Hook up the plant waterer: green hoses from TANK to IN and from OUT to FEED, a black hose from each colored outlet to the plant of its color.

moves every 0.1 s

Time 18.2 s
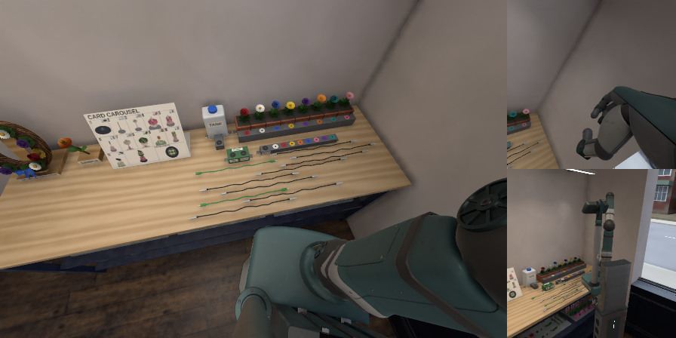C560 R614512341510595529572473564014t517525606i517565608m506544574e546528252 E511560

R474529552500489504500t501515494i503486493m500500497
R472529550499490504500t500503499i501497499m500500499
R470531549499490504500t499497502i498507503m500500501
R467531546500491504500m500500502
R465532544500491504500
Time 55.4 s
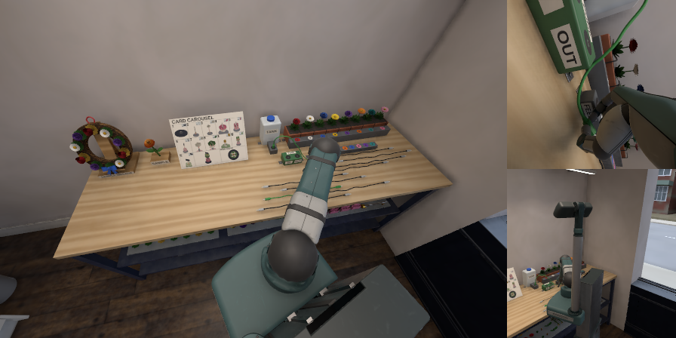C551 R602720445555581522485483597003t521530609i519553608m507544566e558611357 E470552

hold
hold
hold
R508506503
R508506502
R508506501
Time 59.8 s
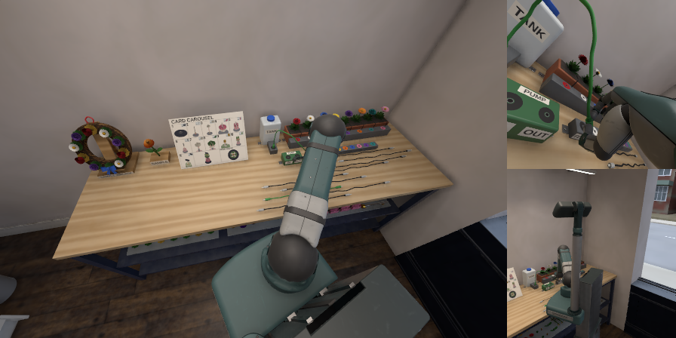C552 R582700439517592536530460587003t519533607i520557608m506545563e552587353 E470552

R478497503511511522500
R478498502511511523500
R478499502510510523500
R477500502510510523500
R477501503510510523500
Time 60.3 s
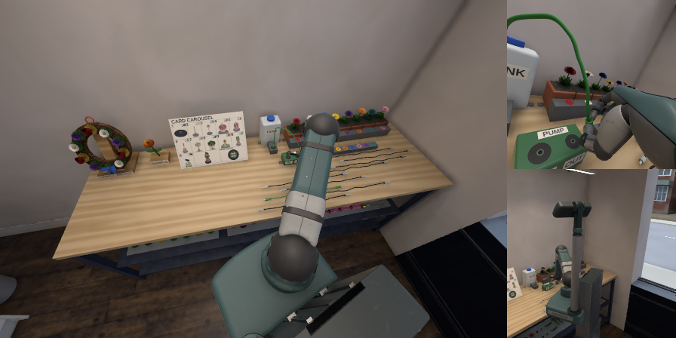C552 R569699441488584554563465569003t519533607i520557608m506545563e548587354 E470552

R478503503509509524500t502515492i502485490
R478505503509509524500
R478508502509508523500
R482510502507507519500
R487510502505504514500
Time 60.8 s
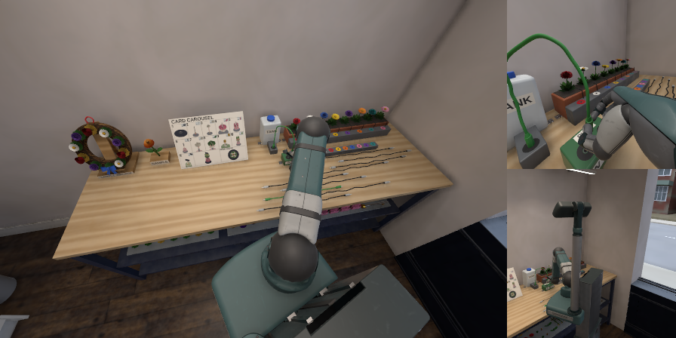C552 R557702443466564569584487553003t520533608i519557607m506545563e544593358 E470552

R493506500503502507500
R498502500
hold
hold
R499500499496498498500t501517491
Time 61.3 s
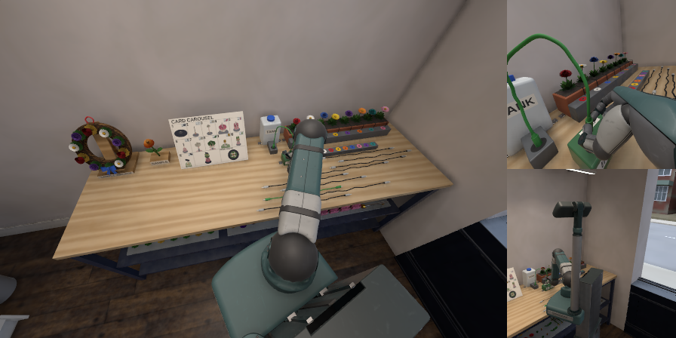C552 R555703443464560571585491552003t520533608i519557607m506545563e543595358 E470552

R498501499492497496500i504484489
R498502498490496495500t502518490
R498502499491496495500
R499504499494497497500
R499507499
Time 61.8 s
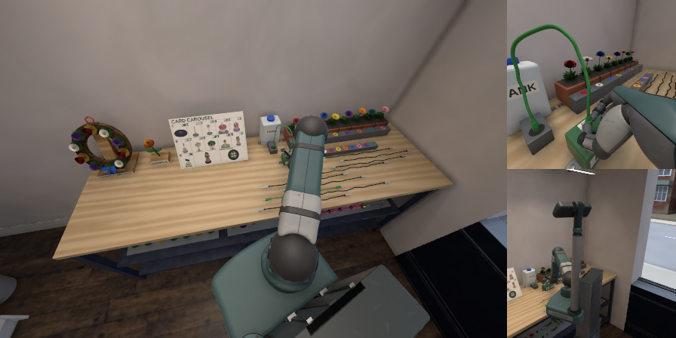C552 R554705442464572560581492558003t522533608i519556607m506545563e542591357 E470552

R500508500
R500507500
R500508500
R499508499
R499508498
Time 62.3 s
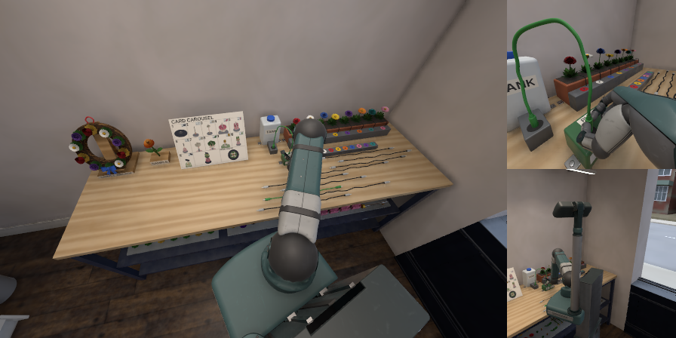C552 R554709442464572560581492558003t523533607i519556607m506545563e542595359 E470552

Rt498517490
hold
hold
R499506499
R499508498t497518490i504482488
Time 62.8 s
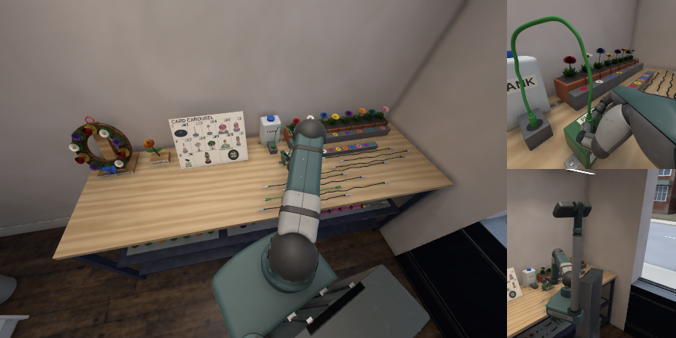C552 R554709442465572560581492558003t524533607i519556607m506545563e542595359 E470552

R499511498i504482487
R499513498
R498516497
R498515497
R498514496t496519489i504483489
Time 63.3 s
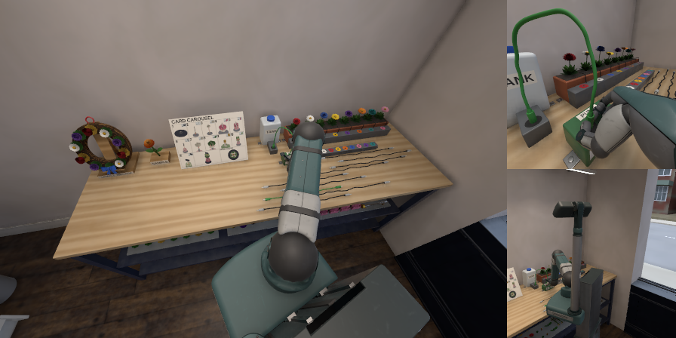C552 R554712443465571560581491558002t525534606i519557607m506545563e543598360 E470552

hold
hold
R499509497
R499506498t497514492i503486492
R500503498t498505498i501495498
R500501498t500499500i500501500
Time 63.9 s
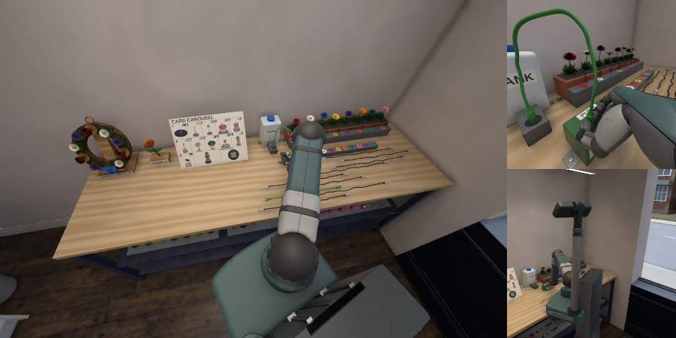C552 R554712442465572560581492558002t525535606i518557608m506545563e543597359 E470552

R500501499t500496501i499503500
R500501499501501501500t500495501i499505500
R499500500504502503500t496493500i499508500m500499505
R499498500507503505500t494497500i499506500m500498507
R499497501508504505500t494499500i500503500m500498507
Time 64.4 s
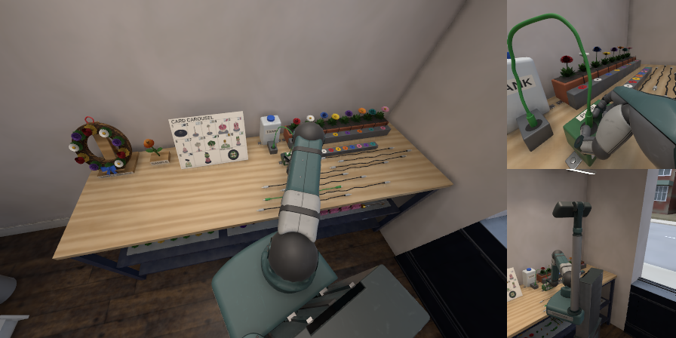C552 R554712442464567564583492555012t522527606i517565608m506544567e543599359 E470552

R500498501508504506500t496501500m500500506
R499498501509504506500m500500504
R499498501509503506500m500500503
R499498501509503506500t499500500
R499498500509503506500
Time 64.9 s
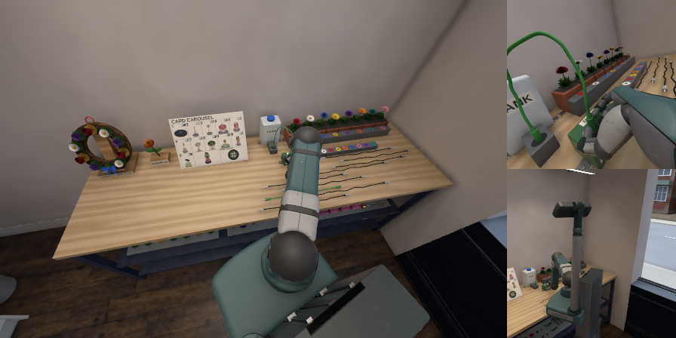C552 R553710443462550578588494548011t518528606i518566608m506543574e543604360 E470552

R499498500508503506500
R500498501508502506500
R500499501505502504500
hold
hold
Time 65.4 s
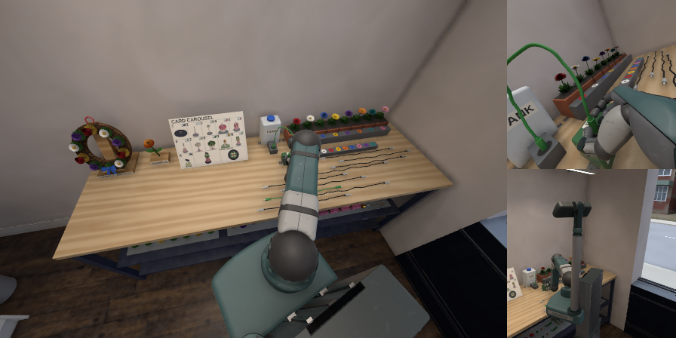C552 R553708443461540583589496544011t517528606i518566608m506543574e542607361 E470552

R501497499
R502493499t500505500i500495500
R502492499
R502493499501500500500i500495500
R501496499i501495500
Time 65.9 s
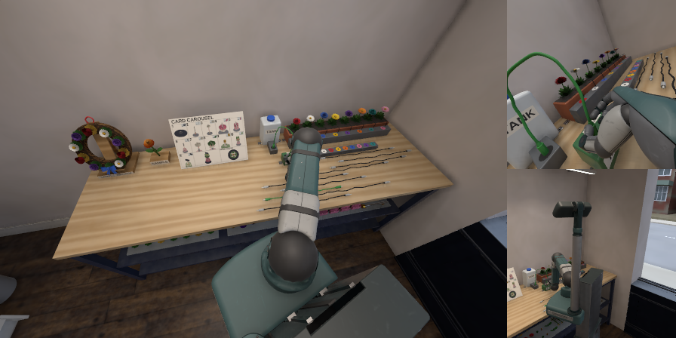C552 R554705443461539583590496544005t517532607i518561608m506543574e543604360 E470552

R500499500500500500500t500497500i501495500
Ri501495500
R500500500i500495500
Ri500495500
Rt500502499i500499499
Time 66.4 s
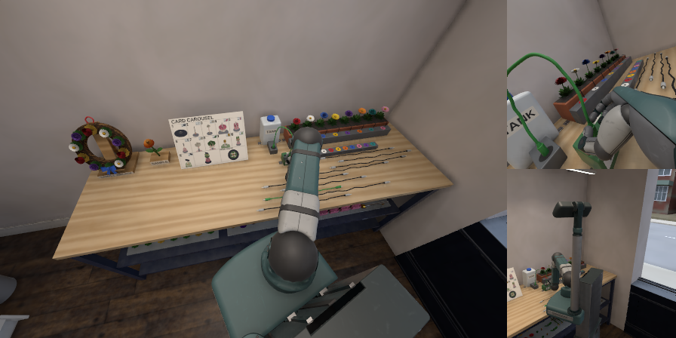C552 R554705443461540583590496544004t517530607i519553608m506543574e543604360 E470552

Rt501507498i501496497m500500498
R500501500t501511495i502492494m500500497
R498502501m500500497
R497504502t500508496i501492496m500500497
R498507501t500508496i500492497m500500497
